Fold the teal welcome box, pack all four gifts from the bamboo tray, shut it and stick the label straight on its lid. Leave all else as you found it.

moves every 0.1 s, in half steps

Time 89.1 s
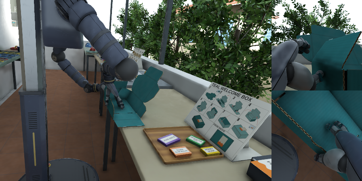C517 R465599504458588478579547540079t513559621i523643598m506663588r481646597l460623585e495531430 L472592554573529439441573464065t518461620i513380613m500383624r485378615l468388597e366548582

L510506510471500542500t509501501
L510506510471502542500t503500500
L513506511471502542500t496499500
L513506511471502542500t489498499
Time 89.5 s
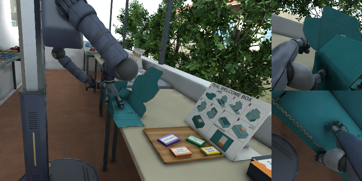C517 R465599504458588478579547540079t513559621i523643598m506663588r481646597l460623585e495531430 L474594555562536430422542453065t519461621i513380613m500383624r485378615l468388597e364543588

L517506509471504542500t488498499
L529508511477514541500t489498498
L542506513483524538500
L551506517489530532500t500499499e604456592
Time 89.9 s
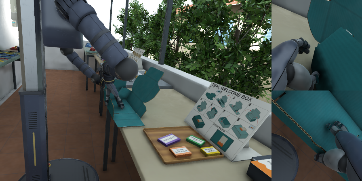C517 R465599504458588478579547540079t513559620i523643598m506663588r481646597l460623585e495531430 L480595556541539418409510459062t506459619i513380613m500383624r485378615l468388597e374537604

L556508516493534527500t506499500e617454578
L549506513499540522500t512500500e621452562
L537502508504544514500t515501501
L525500504506548510500t514501500
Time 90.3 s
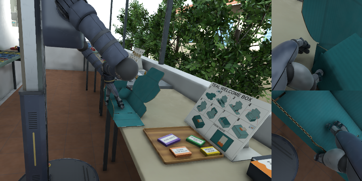C517 R465599504458588478579547540079t513559620i523643598m506663588r481646597l460623585e494531430 L487596558510543410401498488063t519460619i513379613m500383624r485378615l468388597e398527617

L517500497508550507500t510501500
L505498493505544504500t503500500
L489496485500534504500t495499500
L477498484499522505500t489498499
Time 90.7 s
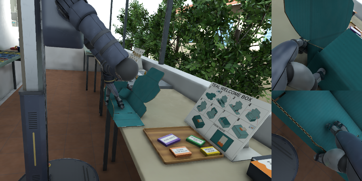C517 R465599504459588478579547540079t513559620i523643598m506663588r481646597l460623585e494531430 L485595556482545412402494517063t520459619i512379613m500383624r485378615l468388597e414522618

L472498484497514506500
L469498483497510506500t496500500
L471496482497510506500t501501501
L478498485496508505500m501504502
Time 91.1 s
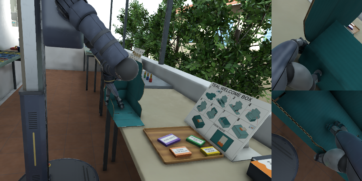C517 R465599504459588478579547540079t513559620i523643598m506663588r481646597l460623585e494531430 L479594554475542413403490523066t513459619i512378613m499378622r485378615l468388597e414520620

Lt503501500
Lm501508503
L495502491t502500500m501509503
hold
L498502489498494504500
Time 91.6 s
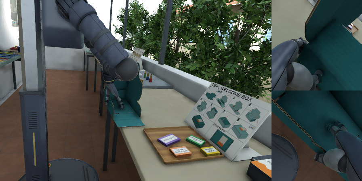C517 R465599504459588478579547540079t513559620i523643598m506663588r481646597l460623585e494531430 L479594554475542413403490523067t514460619i512378613m498377621r485378615l468388597e413520620

L501500486496482505500
L502498483494474506500
L503498485494470506500
L504500486496478505500m501505502
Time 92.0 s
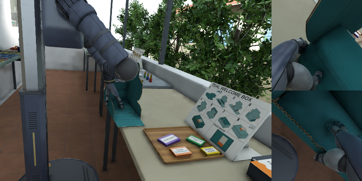C517 R465599504459588478579547539079t513559620i523643598m506663588r481646597l460623585e494531430 L479594553489539409401487507067t512461619i512379613m498381623r485378615l468388597e407521621

L504500486498490504500t504497500m500503501
L503500485498484501500m500502501
L499500487498466501500t505498500
L494500485501456502500
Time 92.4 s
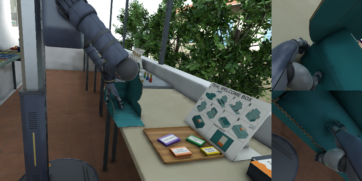C517 R465599504459588478579547539079t513559620i523643598m506663588r481646597l460623585e494531430 L479594553502538408401486492066t512461619i512379613m498381623r485378615l468388597e400522620

L494500485501452502500
L495500484501452502500
L495498484501450502500
L495498484502452496500
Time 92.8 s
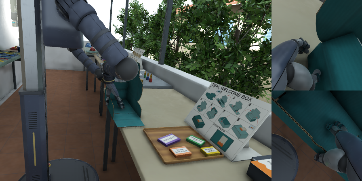C517 R466599504458588478579547539078t513559620i523643597m505663588r481646597l460623585e494531430 L478593552533541415410485459060t512456617i512379613m498382623r485378615l468388597e378532611

L493498488506454490500
L490498490509456483500
L486498492513458479500
L485500495519466473500
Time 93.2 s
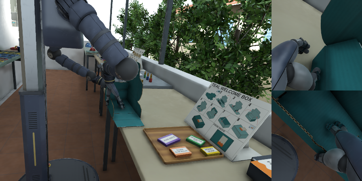C517 R466599504458588478579547539078t513560620i523643597m505663588r481646597l460623585e495531430 L477593552561540432426498433058t514453616i512379613m498382623r485378615l468388597e357544577

L488502495523476468500
L491504496526486464500
L493504495527492463500e512512405
L493504495527494463500e521514425
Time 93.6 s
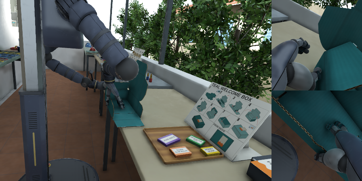C517 R466599504458588478579547539078t513560620i523643597m505663587r481646597l460623585e495531430 L475592552578533447438529427059t515454617i512379613m498382623r485378615l468388597e355548552

L493502492527496463500
L494502494529496462500
L496502493529498462500e539518491
L496502493529498462500e540518516
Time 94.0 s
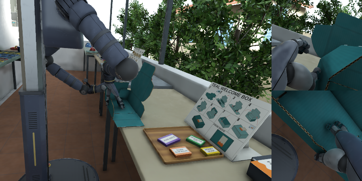C517 R466599504458588478579547539078t513560620i523643597m505663588r481646596l460623585e495531430 L474591551587520454452559435058t514453616i512379613m498382623r485378615l468388597e361551545

L496502493527498463500e543520530
L497502495519498473500e533514525
hold
L501502497
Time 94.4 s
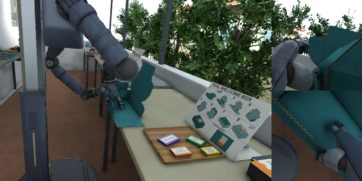C517 R466599504458588478579547539078t513560620i523643597m505663588r481646596l460623585e495531430 L474591551590509458466575443058t513454617i512379613m498382623r485378615l468388597e368554550

hold
hold
L505502501511508498500e505502532
L512502505526520497500
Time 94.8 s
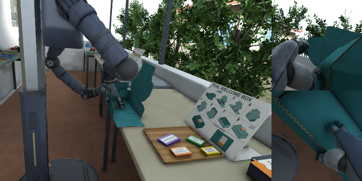C517 R466599504458588478579547539078t513560620i523643597m505663587r481646596l460623585e495531430 L474591551588510454465578449059t513454617i512379613m498382623r485378615l468388597e368554552

L518502508536528495500e523502579
L520502507536530495500e529500578
L523502508536530495500
L522500506536530495500
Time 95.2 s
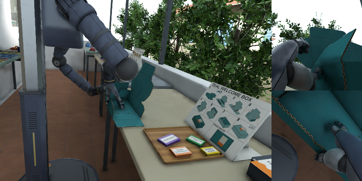C517 R466599504458588478579547539078t513560620i523643597m505663587r481646596l460623585e495531430 L477591552577521440461590480060t515455617i512379613m498382623r485378615l468388597e373554568

L520500507538528494500
L520500507537528492500
L522500506537528497500
L524500505539528503500
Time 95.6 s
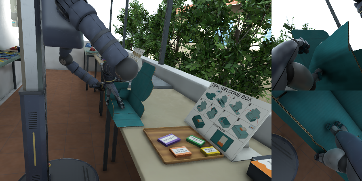C517 R466599504458588478579547539078t513560620i523643597m505663588r481646596l460623585e495531430 L480591553565536433463592513062t516457618i512379613m498382623r485378615l468388597e380552581

R494508501499494503500 L523500503539526507500
R497502506509492483500 L522500501537524508500
R501496513515492470500t500507496m503495507e495508503 L521500500539522512500
R504488514519494461500t500514492m501498503e492510507 L517500497539520515500
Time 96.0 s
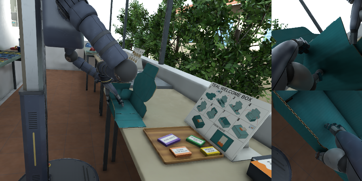C517 R466599507476596485585528545068t513565617i526641600m510656597r483644599l460623585e493533430 L484592553549559436462581545064t517459619i512379613m498382623r485378615l468388597e385546594

R500486516522496457500t500517489e484516509 L511500496540518516500
R497488518522500457500t499518486e477524511 L510500494539516519500
R493488520523506456500t499517485e470532520 L507500496527512514500
R488488523524510458500t500514486e464538530
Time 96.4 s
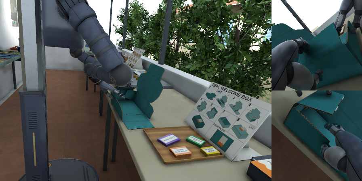C517 R467596511508600501589492545049t511585603i526641600m510656599r483644599l460623585e489538433 L485592553536577447459564565065t517459619i512379613m498380623r485378615l468388597e390539605

R486488524524514458500e461538536 L498502501503500501500
R485490525524514458500e450540534
R485492525525514455500t500502498e434546522 L500502500
R484494523523512456500e422548513
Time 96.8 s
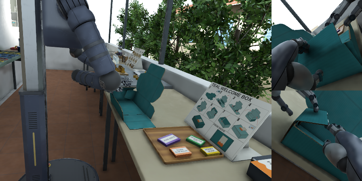C517 R465594517540590516585457531042t512591596i525641600m510656599r483644599l460623585e478547440 L485592553536577448459564565065t517459619i512379613m498380623r485378615l468388597e390539606

R487494517517508469500e441532506
R495496507508504486500
hold
hold
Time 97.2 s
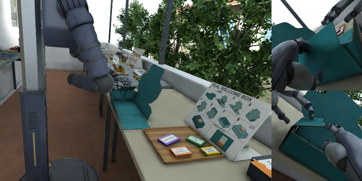C517 R464593519549585520581447526041t512591596i525640601m510656599r483644599l460623585e470551441 L485592553537577447459564565066t517459619i512379613m498379622r485378615l468388597e390539605

hold
hold
hold
Rt508496504
hold
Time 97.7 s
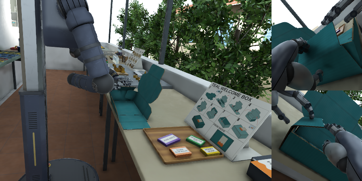C517 R464593519549585520581447526043t514590597i525641600m510656599r483644599l460623585e470551441 L485592553537577447459564565066t517459619i512379613m498379622r485378615l468388597e390539605

Rt508496504
Rt508496503
Rt508496502
Rt508496502
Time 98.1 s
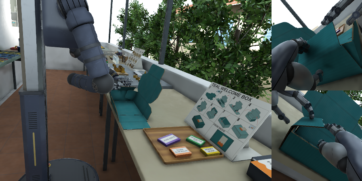C517 R464593519549585520581447526048t525585602i525641600m510656599r483644599l460623585e470551441 L485592553537577447459564565066t517459619i512379613m498379622r485378615l468388597e390539605

Rt508495502
Rt509493504
Rt509492504
Rt509490505
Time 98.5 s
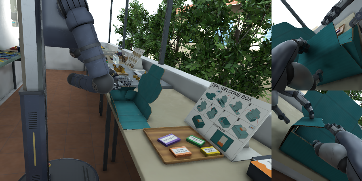C517 R464593519549585520581447526056t536577606i525641600m510656599r483644599l460623585e470551441 L485592553537577447459564565066t517459619i512379613m498379622r485378615l468388597e390539605

Rt509490504
Rt508490504
Rt508490503
R497494499t507490503
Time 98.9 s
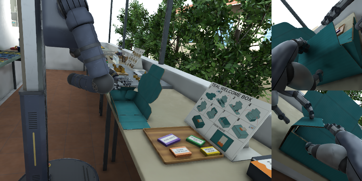C517 R464593519549585520581447526068t547565611i525641600m510656599r483644599l460623585e470551441 L485592553537577447459564565066t517459619i512379613m498379622r485378615l468388597e390539605

R495488499t506490503e490504490
R495486499t506490503e485506486
R494486497t505490502e485506486
R495486499t505490502e487504489
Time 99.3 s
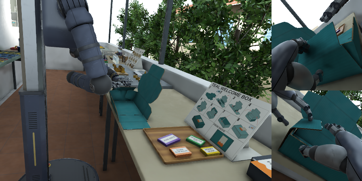C517 R463591518549585520581447526079t554554614i526641600m510656599r483644599l460623585e468552439 L485593553537577447459564565066t517459619i512379613m498379622r485378615l468388597e390539605

R495488499t504490501e488504491
R497492499t504490501e492502493 Lr501500500
Rt503490501e496502498
R500500500t503489501
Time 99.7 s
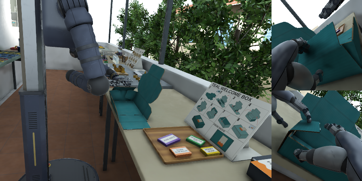C517 R462588518549585520581447526093t559540616i526641600m510656599r483644599l460623585e466552437 L485593553536577447459564565066t517459619i512379613m498379622r485378615l468388597e390539605

Rt502490501
hold
hold
Rt499498500
hold
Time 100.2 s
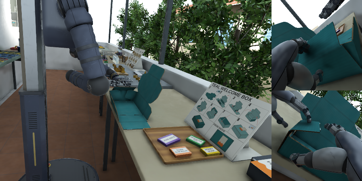C517 R462589518549585520581447526096t561530617i526641600m510656599r483644599l460623585e466552437 L485593553536577447459564565066t517459619i512379613m498379622r485378615l468388597e390539605

Rt499500500
Rt499501501
R501500502497498499500t499501501
R503500512486494492500e486506504
R504502523473490486500t499499500e470512508
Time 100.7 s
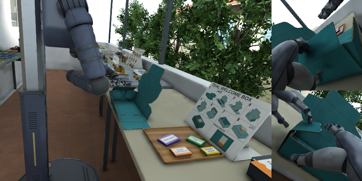C517 R463589519551585517579447530096t559530618i526641600m510656599r483644599l460623585e465553438 L485593553536577447459564565066t517459619i512379613m498379622r485378615l468388597e390539605

R503502526467488482500e465514511
R503502526465486483500e465512511
R506506522465490495500t499500500e467510507
R509508516466494508500e473508509
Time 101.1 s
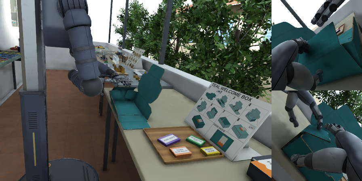C517 R464589524558582500571450550096t558529618i526641600m510656599r483644599l460623585e457556440 L485593553536577448459564565066t517459619i512379613m498379622r485378615l468388597e390539605

R510510510470500520500t499501501e484506512
R510512506476502526500t499500501 L502500499498500501500
R506508503485502518500 L501500502485492497500
L501498502469482495500
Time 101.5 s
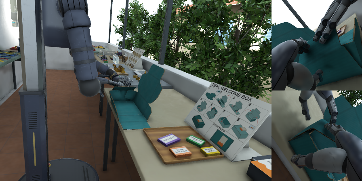C517 R465592525545588484576471558096t557530619i526641600m510656599r483644599l460623585e455556443 L485592553538574445458567561064t517459619i512379613m498381623r485378615l468388597e389540604

Rt499499500 L501498502461478493500
L501496502458476492500
Rt499500500 L501498502459474494500
Rt499501500 L504500502461474497500
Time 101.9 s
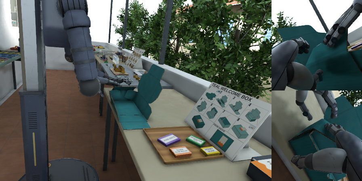C517 R465592525545588484577471557096t556529619i526641600m510656599r483644599l460623585e455556443 L486591553552553434454583531064t517459619i512379613m498382623r485378615l468388597e384547592

L506504503463474503500
Rt499500501 L505506501462472510500
L505506501463472512500
L506506503464472514500
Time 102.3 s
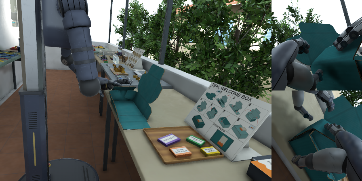C517 R465592525545588484577471557096t555529619i526641600m510656599r483644599l460623585e455556443 L487591554564538433447584497064t517459619i512379613m498382623r485378615l468388597e381552582

Rt499499500 L508506502463474517500
L508506502465476520500
L510504501470486529500
Rt499501500 L510504501474498536500
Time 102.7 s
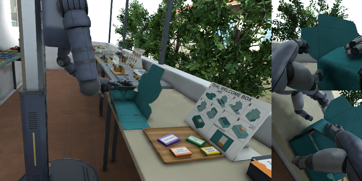C517 R465592525545588484577471557096t554528619i526641600m510656599r483644599l460623585e455556443 L489592554569532435437570467064t517459619i512379613m498382623r485378615l468388597e377553575

L511504503477504541500
Rt499501500 L512506505478506543500
L512504505478506543500
Rt499500501 L511504503479506540500
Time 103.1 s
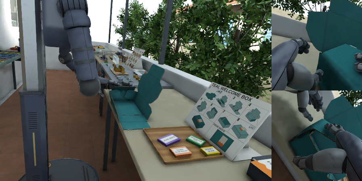C517 R465592525545588484577471557096t553530619i526641600m510656599r483644599l460623585e455556443 L491594555555539426418541461064t517459619i512379613m498382623r485378615l468388597e377549587

L511504503479508540500
L513506502480510542500
Rt499499500 L521506504483516538500
L528506505487524533500
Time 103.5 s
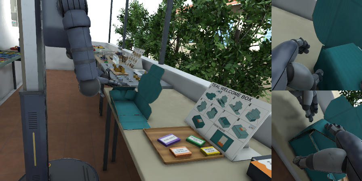C517 R465592525545588484577471557096t552529620i526641600m510656599r483644599l460623585e455556443 L494595554537540416407510464064t517459619i512379613m498382623r485378615l468388597e387541603

L535506505493534525500
Rt499501500 L538504506500542516500e616452541
L529502502505548509500e606460519
L517500497508550502500
